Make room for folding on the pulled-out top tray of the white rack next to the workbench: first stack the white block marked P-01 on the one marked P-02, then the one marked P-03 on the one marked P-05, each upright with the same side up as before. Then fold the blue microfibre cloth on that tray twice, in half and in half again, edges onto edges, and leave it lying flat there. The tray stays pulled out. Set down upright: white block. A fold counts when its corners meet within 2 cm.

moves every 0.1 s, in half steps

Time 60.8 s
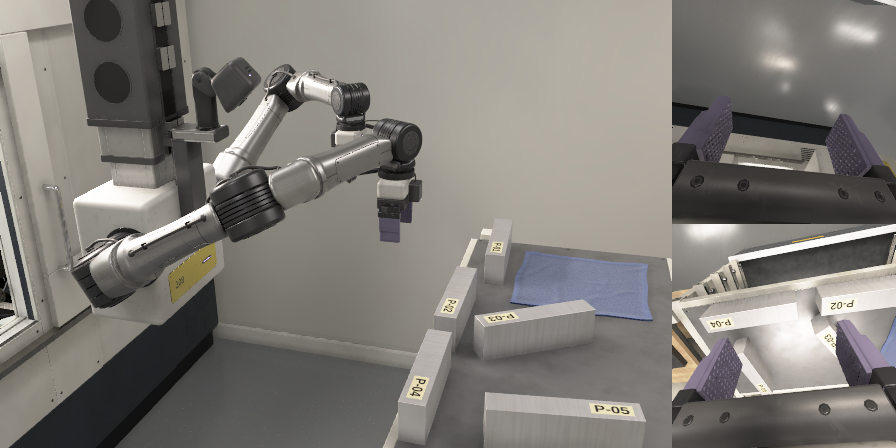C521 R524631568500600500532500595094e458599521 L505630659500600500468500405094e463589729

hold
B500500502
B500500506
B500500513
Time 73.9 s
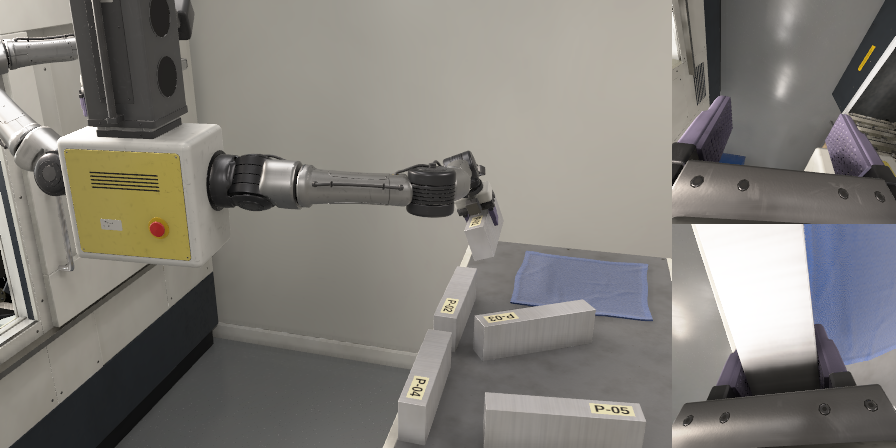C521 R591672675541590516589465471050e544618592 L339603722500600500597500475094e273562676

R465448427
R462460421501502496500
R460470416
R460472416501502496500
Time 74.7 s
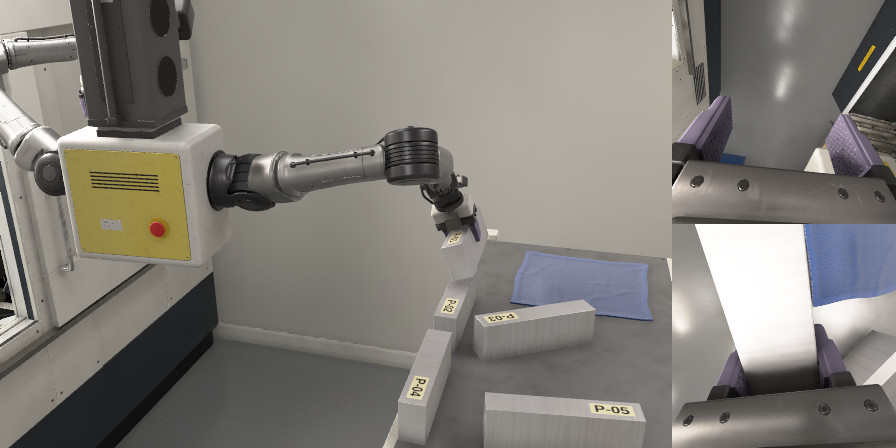C521 R572669640541590516588465469050e530591563 L339603722500600500597500475094e273562676

R458472416
R460474416
R462476421499502496500
R467480429
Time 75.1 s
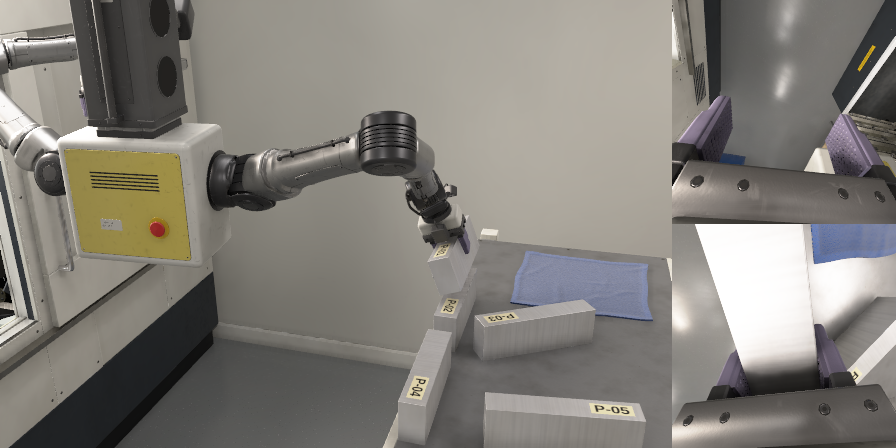C521 R563668622542589516588465468050e518582551 L339603722500600500597500475094e273562676

R475488446
R486496464
R496490483
R503482494
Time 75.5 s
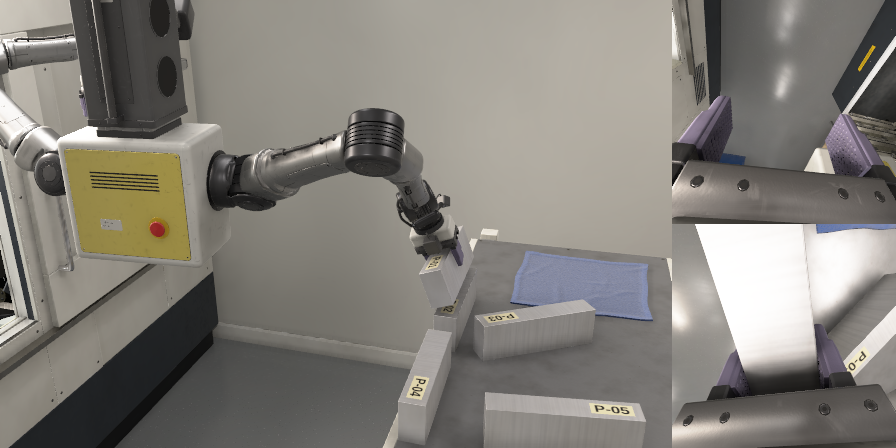C521 R558671614542589515588465467050e513580547 L339603722500600500597500475094e273562676

hold
hold
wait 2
R502480498
R506478499
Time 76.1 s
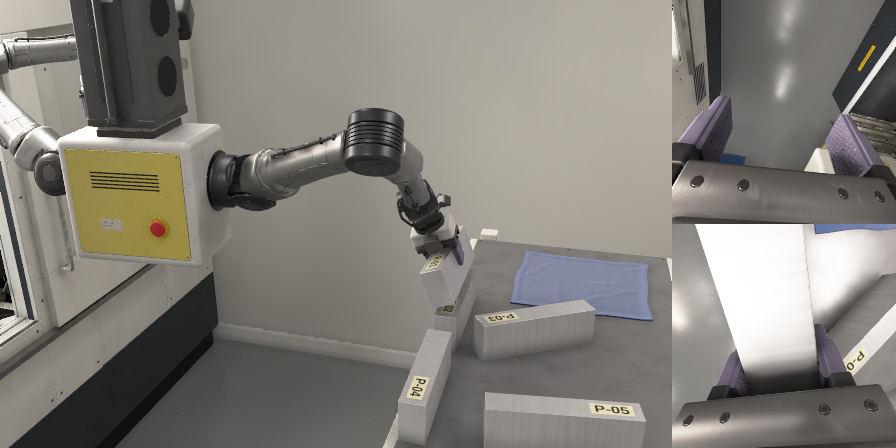C521 R559671614542589515587464467050e513580547 L339603722500600500597500475094e273562676

R506478499
hold
R500482498
hold
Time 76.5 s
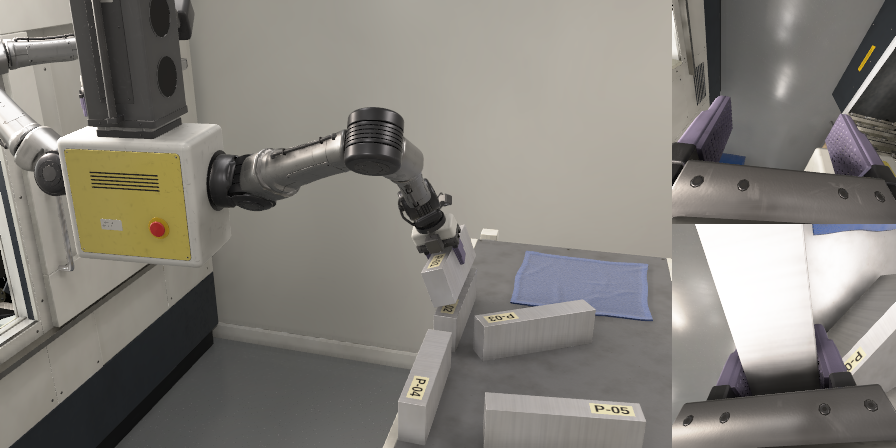C521 R559670614542589515587464467050e513580547 L339603722500600500597500475094e273562676

hold
R501490496
R501502494502500502500
R505504493504500513500
R511494493507500521500
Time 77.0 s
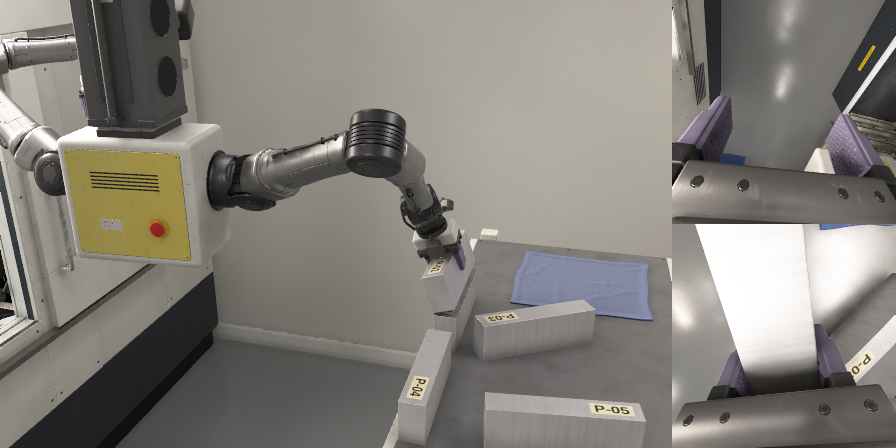C521 R559674613537591517589470467050e514580548 L339603722500600500597500475094e273562676

R515486492509502523500
R515484494511502526500
R515486494511500526500
R519502496511500526522
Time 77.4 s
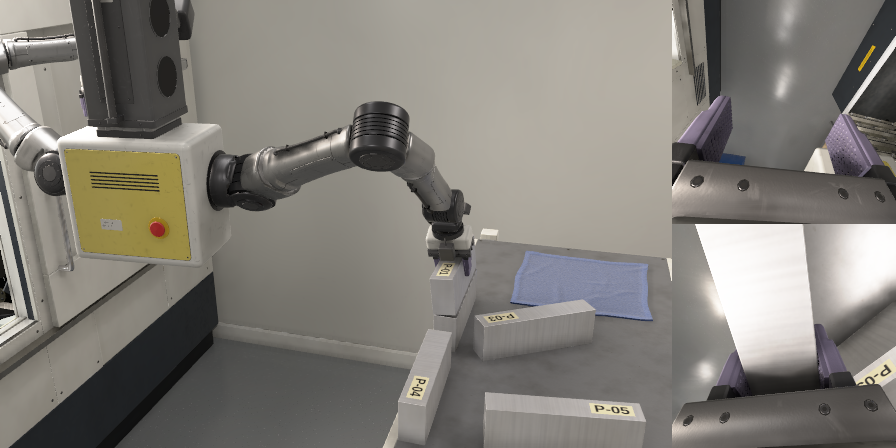C521 R562675612517595524593492465050e515580550 L339603722500600500597500475094e273562676

R512502498508502517500
hold
L500500500
hold
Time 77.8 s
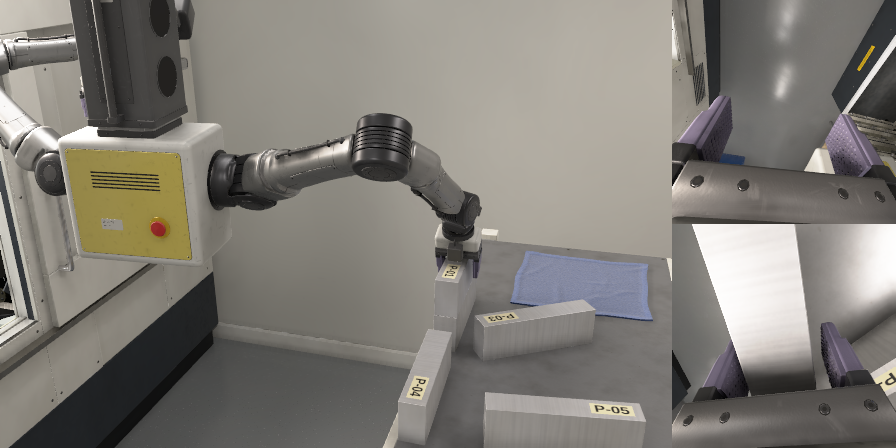C521 R564675612510596528593500464072e516583548 L340603722500600500597500475094e272562676

hold
hold
hold
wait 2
R498500500
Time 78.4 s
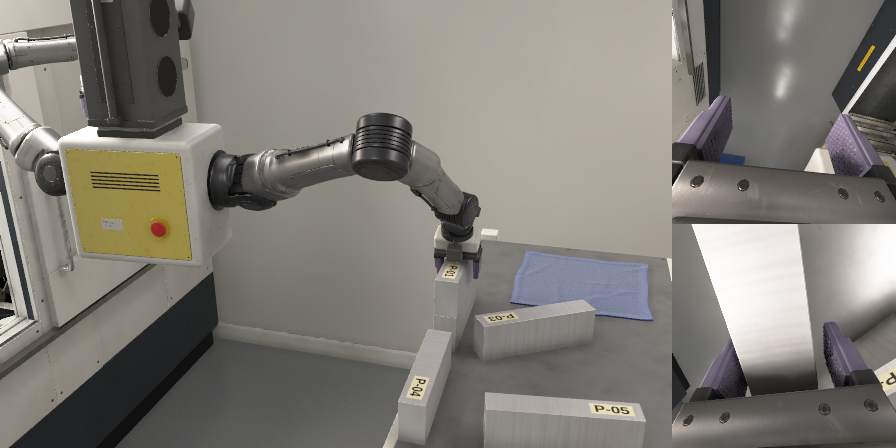C521 R564675611510596527593500464072e516583548 L340603722500600500597500475094e272562676

R494502499
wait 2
R500500500
hold
R500496500
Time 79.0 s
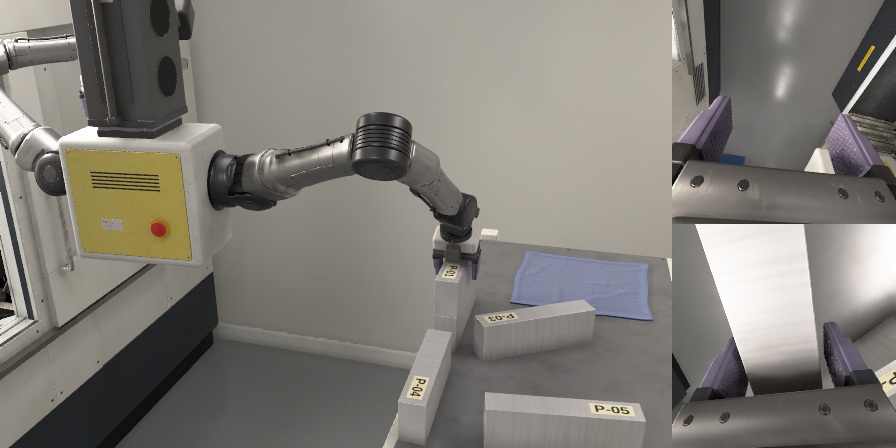C521 R563676611510596527593500464072e516583548 L340603722500600500597500475094e272562676

R500470500
R502440500
R507420495500506500500
R516416488500516500500e466476484
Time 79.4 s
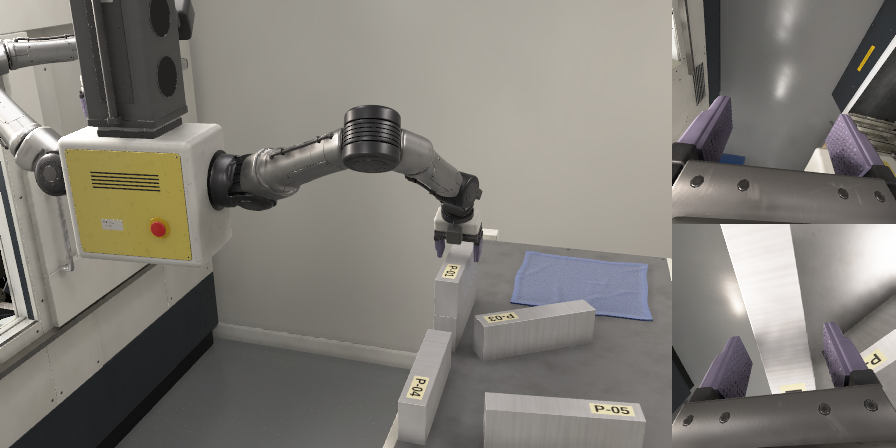C521 R564662611512596527592500461072e511579546 L340603722500600500597500475094e272562676

R536446472500534500500
R551480460502550500500
R558500455502556500500
R560504453500558500500
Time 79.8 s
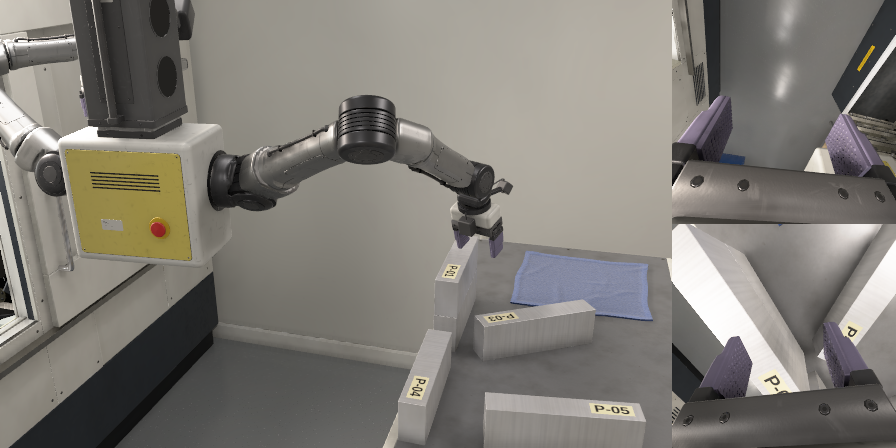C521 R575658602520596521572501430072e509575547 L340603722500600500597500475094e273562676

R560508453498558500500
R563510452500558500500
R565520448500556500500
R566532444498552498500
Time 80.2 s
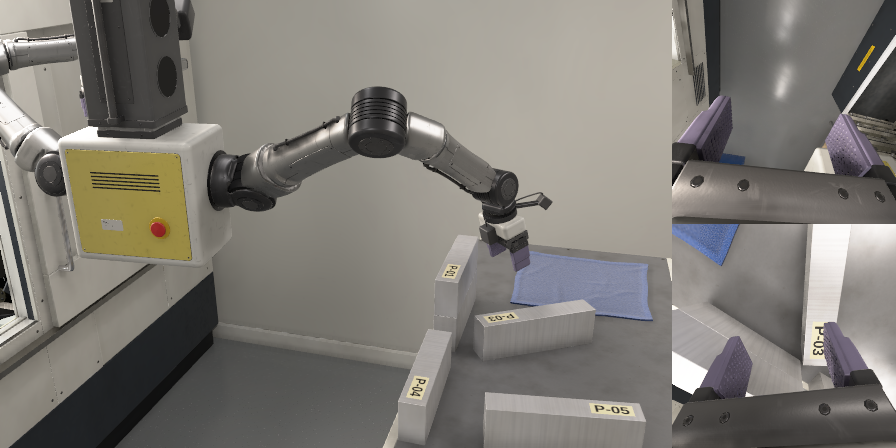C521 R589661591527596511535501407072e514573553 L340603722500600500597500475094e273562676

R561552449498536498500
R554566456500520500500
R542564469500508500500e534558502
R529550479
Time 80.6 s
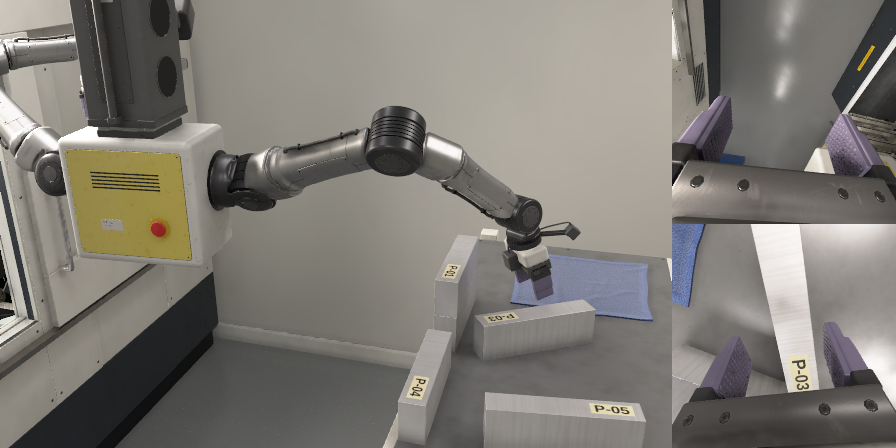C521 R600674583528596507522501402072e523583557 L340603722500600500597500475094e273562676

R513528490
R504508497
hold
hold
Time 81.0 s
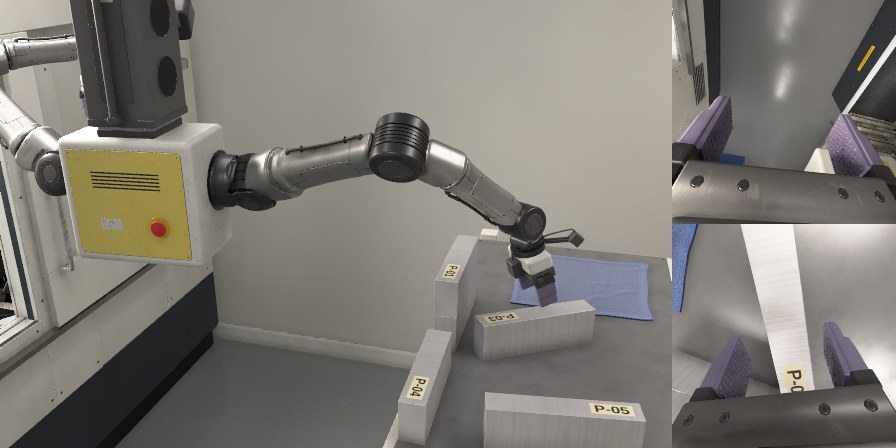C521 R601676582529596507522500403072e524586557 L340603722500600500597500475094e272562676

R500530500
R500558500
R500576502
R500576500
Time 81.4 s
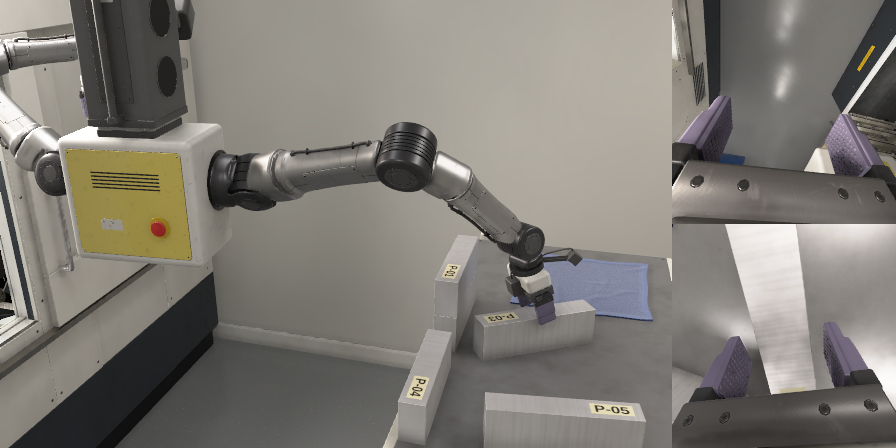C521 R602689582528596507522500403072e528591559 L340603722500600500597500475094e272562676

R500566502
R500548500
R500524498
hold
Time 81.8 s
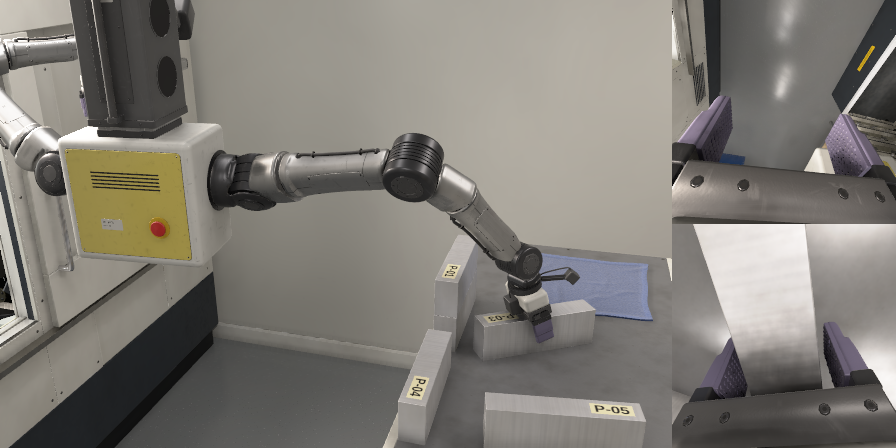C521 R601698582529596507522500403072e531597562 L340603722500600500597500475094e272562676

R500500500
R500500500500500500460
R500500500500500500460
R500500500500500500460
hold
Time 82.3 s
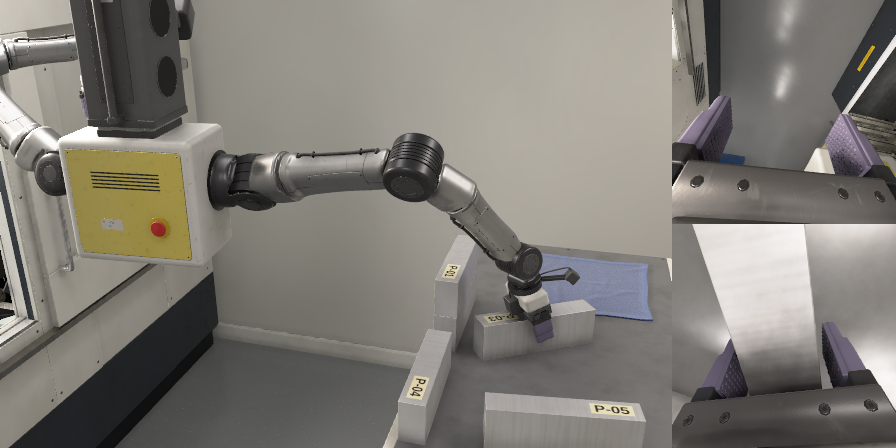C521 R601698582529596507522500403065e531597562 L340603722500600500597500475094e272562676

R500500500500500500460
R500498500500500500460
R500498500500500500460
R500500502500500500490
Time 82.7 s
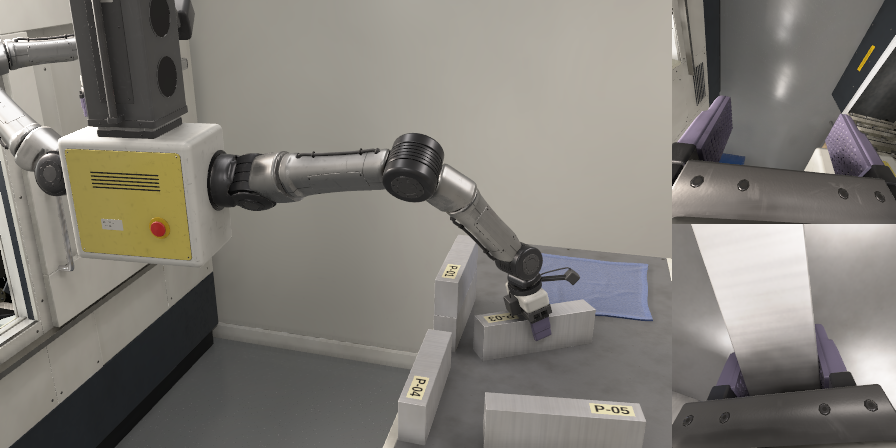C521 R601698582529596507522500403050e531597562 L340603722500600500597500475094e272562676

R500500502500500500490
R500500502500500500490
hold
hold
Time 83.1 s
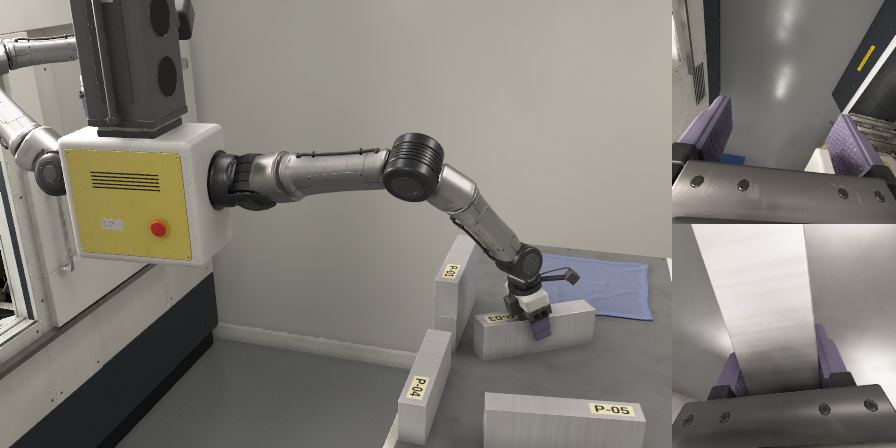C521 R601698582529596507522500403050e531597562 L340603722500600500597500475094e272562676

hold
hold
R499496506486502496500
R499492510474502495500e518470547
R498490514467500494500
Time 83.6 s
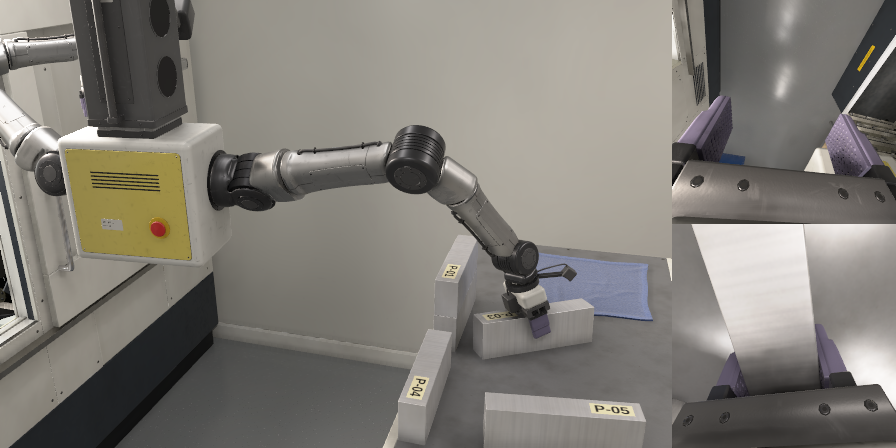C521 R601697583531595498522490403050e533594567 L340603722500600500597500475094e273562676

R498488514465500493500
R497478508467500494500
R496464498472502496500
R499438480482504498500
